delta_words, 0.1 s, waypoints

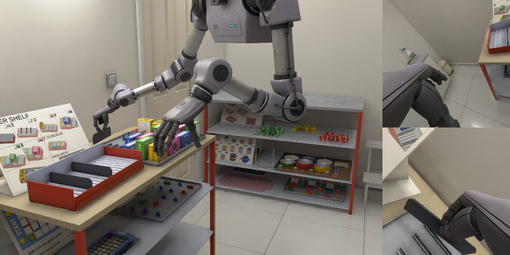R -453 455 1746, -3 100 1, -99 -3 17, 0, tips 14 41 124, 21 55 125, 5 54 125, -12 41 58, -27 37 54. L -39 289 934, 0 100 0, 91 0 41, 96, tips 15 12 123, 26 -105 124, 5 -106 125, -16 -106 122, -40 -102 103. Base. Camera 558, 0 25 97, 100 1 0

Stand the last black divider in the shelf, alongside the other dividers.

R right 7 up 49 near 46 ccw 22 tipleft 1t502518493i499491496m500490495r500500500l500501498 L right 0 B500499500
